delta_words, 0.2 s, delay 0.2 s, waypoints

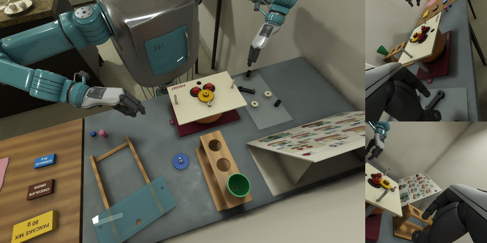R -170 402 267, 49 87 -7, 86 -50 -14, 15, tips 15 26 124, 15 68 125, 7 44 74. L 251 486 558, -1 100 -1, 56 1 83, 17, tips 15 -24 124, 15 -70 126, 7 -43 74. Base. Camera 603, -7 87 49, 100 8 0

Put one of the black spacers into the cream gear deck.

R right 0 tipaway 0 close 1t500500500i500500500m500500500 L right 20 down 28 away 19 ccw 4 tipright 1 open 1t500501500i500500500m500500500 B500500500
